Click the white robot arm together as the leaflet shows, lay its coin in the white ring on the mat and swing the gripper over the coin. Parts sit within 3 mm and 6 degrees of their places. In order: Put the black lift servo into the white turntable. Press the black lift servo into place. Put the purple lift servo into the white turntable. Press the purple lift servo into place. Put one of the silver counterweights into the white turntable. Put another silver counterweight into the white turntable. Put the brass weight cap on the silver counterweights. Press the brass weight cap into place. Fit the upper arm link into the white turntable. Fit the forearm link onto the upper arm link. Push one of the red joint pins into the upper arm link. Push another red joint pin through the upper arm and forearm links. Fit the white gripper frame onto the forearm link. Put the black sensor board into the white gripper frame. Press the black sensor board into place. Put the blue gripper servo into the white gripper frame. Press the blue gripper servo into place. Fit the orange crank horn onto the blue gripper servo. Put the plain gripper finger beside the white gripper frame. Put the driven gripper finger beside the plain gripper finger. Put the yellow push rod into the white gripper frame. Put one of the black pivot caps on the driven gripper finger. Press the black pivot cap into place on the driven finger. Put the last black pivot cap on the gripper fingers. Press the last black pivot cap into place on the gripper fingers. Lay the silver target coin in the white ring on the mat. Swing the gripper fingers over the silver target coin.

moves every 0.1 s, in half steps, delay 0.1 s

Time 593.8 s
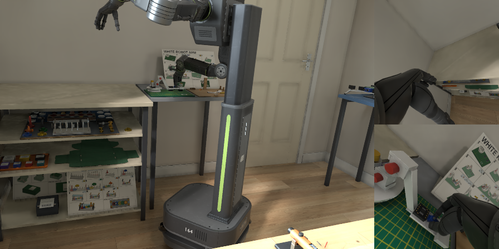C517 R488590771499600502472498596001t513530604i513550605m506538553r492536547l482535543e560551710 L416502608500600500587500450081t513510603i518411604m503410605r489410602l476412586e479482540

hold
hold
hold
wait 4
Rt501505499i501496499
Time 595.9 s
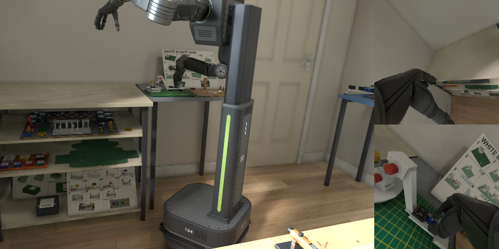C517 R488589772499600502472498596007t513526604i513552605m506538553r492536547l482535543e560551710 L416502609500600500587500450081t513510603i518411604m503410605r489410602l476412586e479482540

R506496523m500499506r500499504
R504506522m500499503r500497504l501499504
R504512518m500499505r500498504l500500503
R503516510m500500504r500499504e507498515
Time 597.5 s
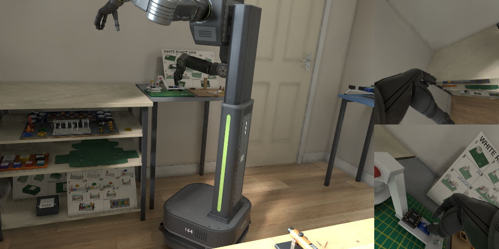C517 R488587776499600502472498596007t513525605i513553605m506537562r492534555l482533550e564550719 L416502609500600500587500450081t513510603i518411604m503410605r489410602l476412586e479482540

hold
Rm499500501
hold
Rt500499500i500502500
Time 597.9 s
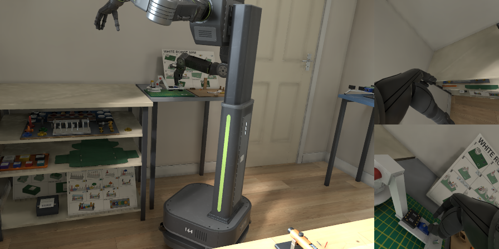C517 R488586776499600502472498596007t513525604i513553605m506537562r492534555l482533550e564550719 L416502609500600500587500450081t513510603i518411604m503410605r489410602l476412586e479482540

Rt500492502i499511502
Rt500479502i499523501
Rt500470500i500530499
Rt500472497i501525496
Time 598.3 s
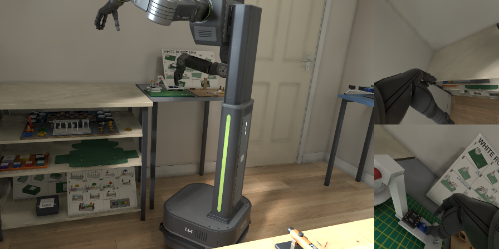C517 R488586776499600502472498596020t512517606i512564607m505537563r492534555l482533550e564550719 L416502609500600500587500450081t513510603i518411604m503410605r489410602l476412586e479482540

hold
hold
hold
hold
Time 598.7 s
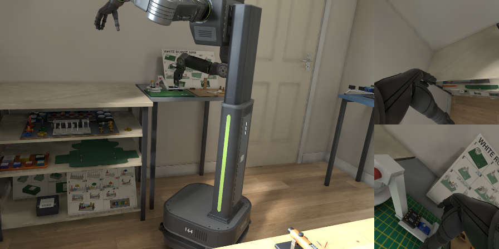C517 R488586776499600502472498596058t512491603i513586605m505537563r492534555l482533550e564550719 L416502609500600500587500450081t513510603i518411604m503410605r489410602l476412586e479482540

hold
R504498500t500501501i499499500
R510490505500496500500t501509500i500494499
R521482510500490500500t501514495i500489491
R542480524500480498500t500515489
R563482534500468498500t499512488i500491487
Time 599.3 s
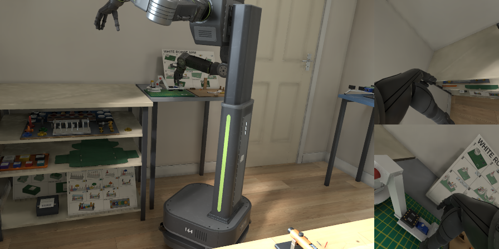C517 R489585776499600502470498595046t513498603i513577604m505537563r492534555l482533550e565549720 L416502609500600500587500450081t513510603i518411604m503410605r489410602l476412586e479482540

R586488546502454496500t500511491i500491492
R601492554502440496500t501511496i501490496
R611494559504432496500t501509498i501490499
R611496559504428496500t501510499i501495500
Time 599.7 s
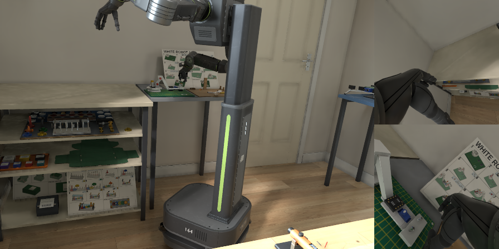C517 R501583782501600503451498587025t513513591i513565592m505537563r492534555l482533550e579545726 L416502609500600500587500450081t513510603i518411604m503410605r489410602l476412586e479482540

R611500559504426496500i501495500
R609508559504426498500t500502500i500498499e611358595
R603518556504432498500t500504498i502489496m501500498r500500499l500500499e585354597
R594528551504440500500t500497500i500497500m501500500r500500501l500500501e551358595
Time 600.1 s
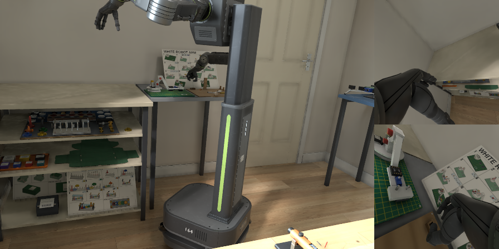C517 R518584791502600506421498561013t514522590i514558592m505537563r492534555l482533550e600528739 L416502609500600500587500450081t513510603i518411604m503410605r489410602l476412586e479482540

R572538541504454500500t501501500i500500501l500500501e518386584
R553544531504466500500t501508498i501493498m500500499r500500499l500500499e493418570
R534542521504478500500t500500501i500501501m499500500r499500500l500500499
R519534514t500499501
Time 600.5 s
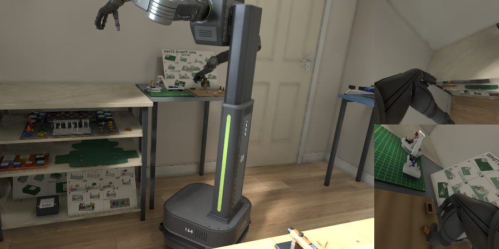C517 R530589797499600508406497535009t515524590i515554591m506537562r492534556l482533550e606509753 L416502609500600500587500450081t513510603i518411604m503410605r489410602l476412586e479482540

Rm500500501r500500501l500500501
hold
R502504498
hold
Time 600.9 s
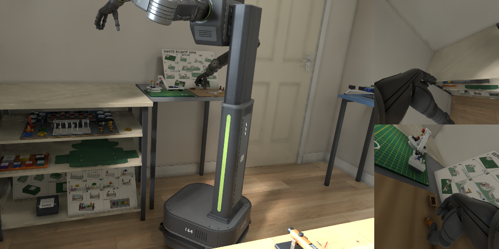C517 R532594799499600509405496530010t514523591i515555592m505537562r492534556l482533550e604507756 L416502609500600500587500450081t513510603i518411604m503410605r489410602l476412586e479482540

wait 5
R500498498
R500498498500498500500
hold
hold
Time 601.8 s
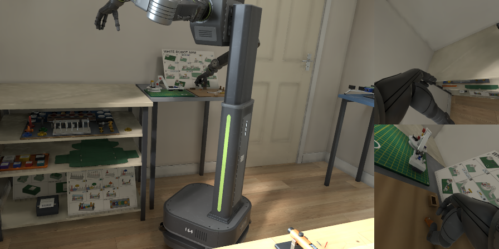C517 R532594799499600509405496530010t515523591i515555592m505537562r492534556l482533550e604508756 L416502609500600500587500450081t513510603i518411604m503410605r489410602l476412586e479482540

R502500498500500500500
hold
hold
R500512498500502500500
R500524498
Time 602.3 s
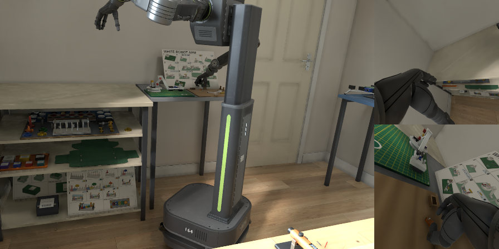C517 R532594799499600509405496530010t515523591i515555592m505537562r492534556l482533550e604507756 L416502609500600500587500450081t513510603i518411604m503410605r489410602l476412586e479482540

R502532498
R502530500500502500500
R504524498
R504524498
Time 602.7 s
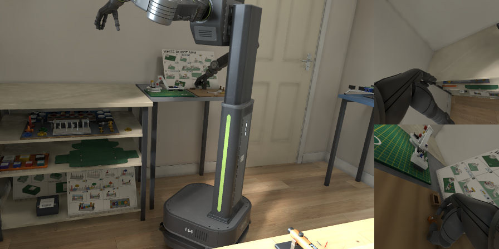C517 R532597799499599510405496530010t515523591i515555592m505537562r492534556l482533550e603510755 L416502608500600500587500450081t513510603i518411604m503410605r489410602l476412586e479482540

hold
hold
hold
hold
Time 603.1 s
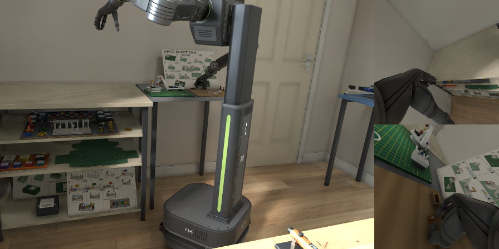C517 R532597799501599512405497531010t515523591i515555592m505537562r492534556l481533550e602511755 L416502608500600500587500450081t513510603i518411604m503410605r489410602l476412586e479482540

R505510494489500507500
R507502493487500509500
R507496493485498509500
R507494493487498511500
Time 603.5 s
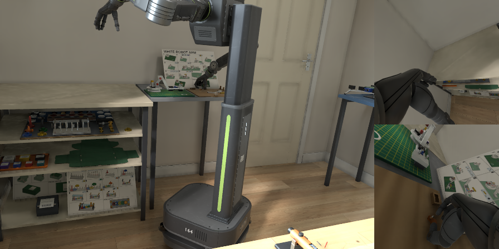C517 R532597799501599512405498531010t515523591i515555592m505537562r492534556l482533550e602510755 L416502608500600500587500450081t513510603i518411604m503410605r489410602l476412586e479482540

R505494494
R503498494491500509500
R503500494
hold
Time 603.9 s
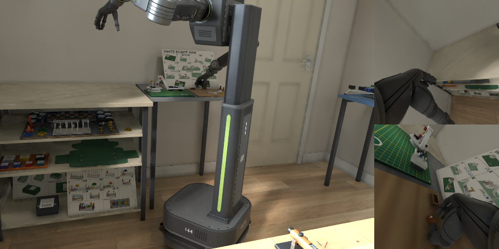C517 R532596799499600508405497530010t515523591i515555592m505537562r492534556l482533550e603508756 L416502609500600500587500450081t513510603i518411604m503410605r489410602l476412586e479482540

hold
hold
Re505516486
Re509536467
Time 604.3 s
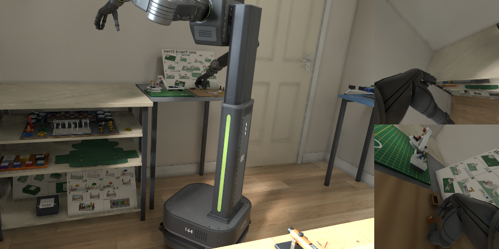C517 R532596799498600507405496530010t515523591i515555592m505537562r492534556l482533550e603508756 L416502609500600500587500450081t513510603i518411604m503410605r489410602l476412586e479482540

Re509558449
Re506574434
Re499580428
Re496564441
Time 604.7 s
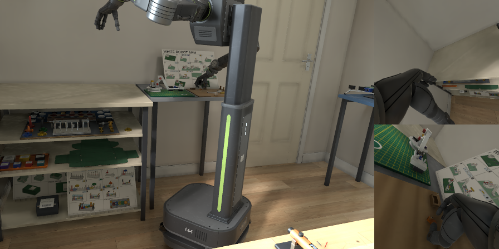C517 R532596799498600507405496530010t515523591i515555592m505537562r492534556l482533550e604515751 L416502609500600500587500450081t513510603i518411604m503410605r489410602l476412586e479482540

hold
hold
hold
R504504498
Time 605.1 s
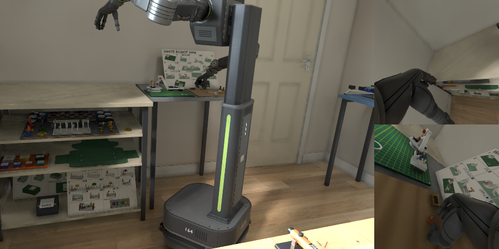C517 R532596799498600506405496530010t515523591i515555592m505537562r492534556l482533550e604522744 L416502609500600500587500450081t513510603i518411604m503410605r489410602l476412586e479482540

hold
hold
R502492498502502500500
R502484498504502498500
R500484500
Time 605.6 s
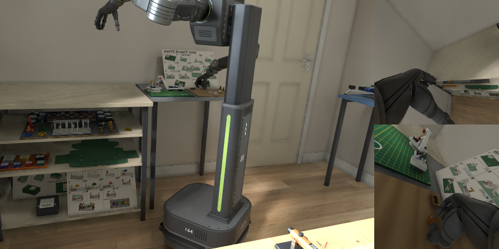C517 R532596799498600507405496530010t515523591i515555592m505537562r492534556l482533550e604522744 L416502609500600500587500450081t513510603i518411604m503410605r489410602l476412586e479482540

R500490502504502498500
hold
R500500500
hold
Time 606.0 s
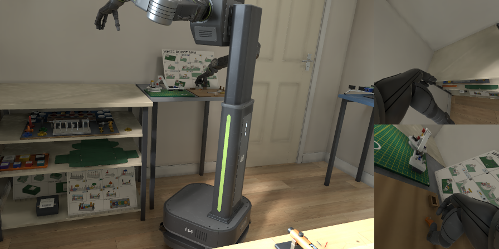C517 R532594799499600509405496531010t515523591i515555592m505537562r492534556l482533550e605521744 L416502609500600500587500450081t513510603i518411604m503410605r489410602l476412586e479482540

hold
hold
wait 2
R502512500
R502524502
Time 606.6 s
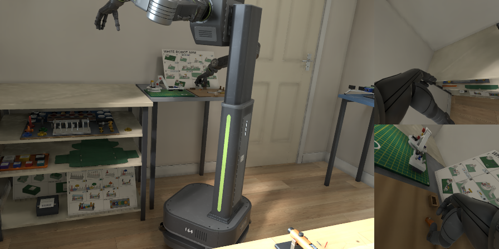C517 R532594799499600509405496531010t515523591i515555592m505537562r492534556l482533550e605522743 L416502609500600500587500450081t513510603i518411604m503410605r489410602l476412586e479482540

R500532502
R500532502502500500500
R502526498
R504524498
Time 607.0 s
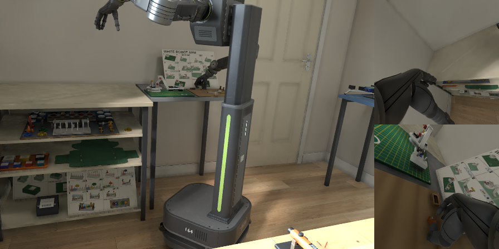C517 R531597799500599511405496531010t515523591i515555592m505537562r492534556l482533550e603523743 L416502608500600500587500450081t513510603i518411604m503410605r489410602l476412586e479482540

hold
hold
hold
hold
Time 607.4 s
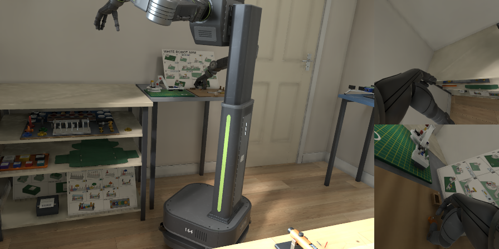C517 R531597799501599513405497531010t515523591i515555592m505537562r492534556l481533550e602524743 L416502608500600500587500450081t513510603i518411604m503410605r489410602l476412586e479482540

R508508499491500505500
R510500497489502507500
R512494497487502509500
R512492499
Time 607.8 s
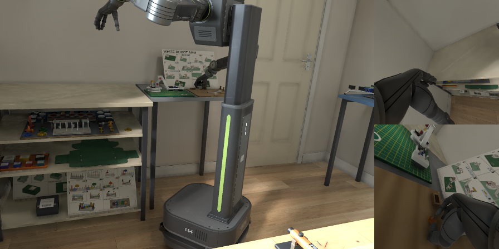C517 R531597799501599511405498531010t515523591i515555592m505537562r492534556l482533550e603523744 L416502608500600500587500450081t513510603i518411604m503410605r489410602l476412586e479482540

R510494499491500509500
hold
R506500499
hold
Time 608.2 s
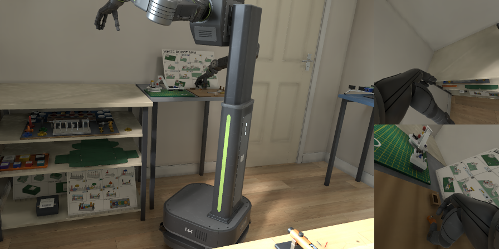C517 R532596799499600508405497531010t515523591i515555592m505537562r492534556l482533550e604522744 L416502609500600500587500450081t513510603i518411604m503410605r489410602l476412586e479482540

hold
hold
R504492498500502502500l500500499
R500482498502500500500
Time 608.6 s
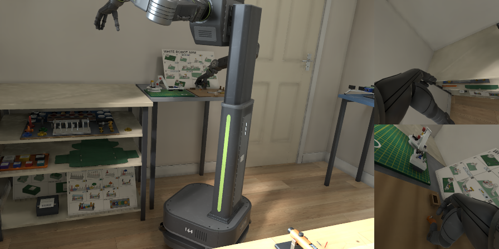C517 R532596799499600507405496531010t515523591i515555592m505537562r492534556l482533551e604522744 L416502609500600500587500450081t513510603i518411604m503410605r489410602l476412586e479482540

R500484498504500498500
R498490500
hold
R498500498
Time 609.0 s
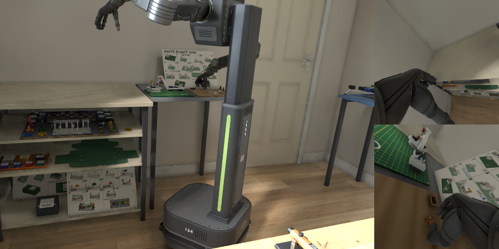C517 R532594799499600509405497531011t515523591i515555592m505537562r492534556l482533550e605521744 L416502609500600500587500450081t513510603i518411604m503410605r489410602l476412586e479482540

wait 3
R502500500
hold
hold
R500512500
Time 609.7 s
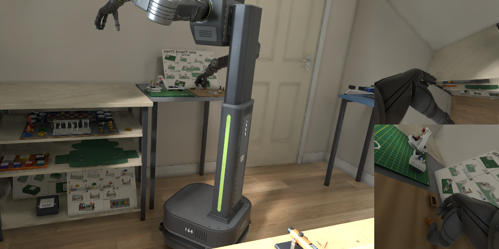C517 R532594799499600509405497531011t515523591i515555592m505537562r492534556l482533550e605521744 L416502609500600500587500450081t513510603i518411604m503410605r489410602l476412586e479482540

R500524500
R500534500
R502532500
R504526500
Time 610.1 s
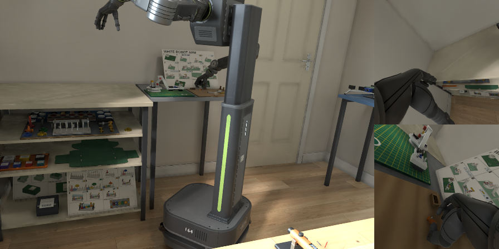C517 R532596799499600509405496531011t515523591i515555592m505537562r492534556l482533550e603522744 L416502609500600500587500450081t513510603i518411604m503410605r489410602l476412586e479482540

hold
hold
hold
hold
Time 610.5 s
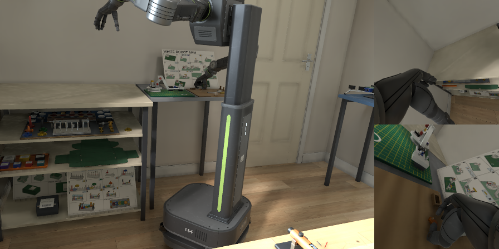C517 R531597799501599511405497531011t515523591i515555592m505537562r492534556l481533550e602523744 L416502608500600500587500450081t513510603i518411604m503410605r489410602l476412586e479482540

hold
R508508499491502507500
R510500499
R510496499489502509500
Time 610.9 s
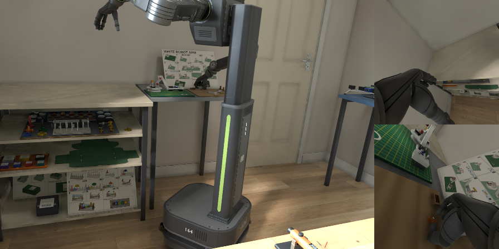C517 R531597799502599512405498531011t515523591i515555592m505537562r492534556l481533550e602523744 L416502608500600500587500450081t513510603i518411604m503410605r489410602l476412586e479482540

R512492499
R510494499491500509500
hold
R506500499
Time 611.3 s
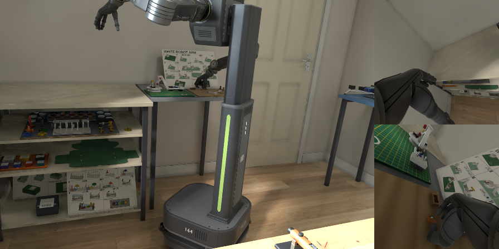C517 R532596799500600509405497531011t515523591i515555592m505537562r492534556l482533550e604522744 L416502609500600500587500450081t513510603i518411604m503410605r489410602l476412586e479482540

Rl500500501
hold
R506504501498502504500
hold
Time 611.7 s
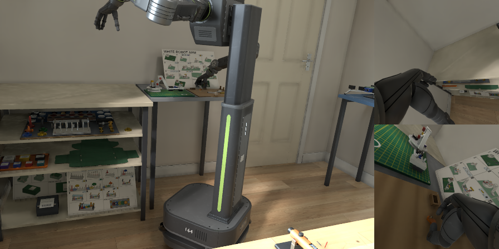C517 R532596799499600508405496531011t515523591i515555592m505537562r492534556l482533550e604522744 L416502609500600500587500450081t513510603i518411604m503410605r489410602l476412586e479482540

Rl501499500
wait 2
R502492498500500500500
R500482498502500498500
R500484498
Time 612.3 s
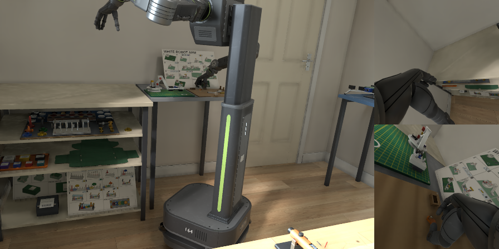C517 R532595799499600508405497531011t515523591i515555592m505537562r492534556l483532550e604522744 L416502609500600500587500450081t513510603i518411604m503410605r489410602l476412586e479482540

R498490498502500500500
hold
hold
hold
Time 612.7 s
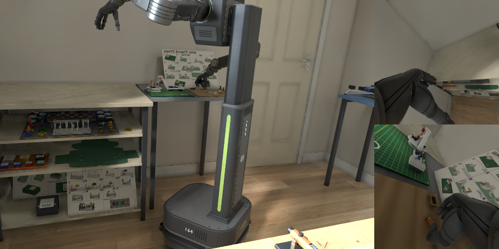C517 R532594799499600509405497531011t515523591i515555592m505537562r492534556l483532550e605521744 L416502609500600500587500450081t513510603i518411604m503410605r489410602l476412586e479482540

hold
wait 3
R502514500
R500526500
R500534500
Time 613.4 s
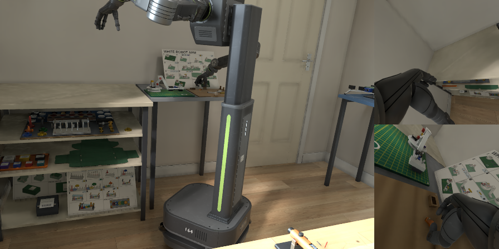C517 R532594799499600509405496531011t515523591i515555592m505537562r492534556l483532550e605521744 L416502609500600500587500450081t513510603i518411604m503410605r489410602l476412586e479482540

R500532502502500500500
R504526500l500501500
R504524500
hold
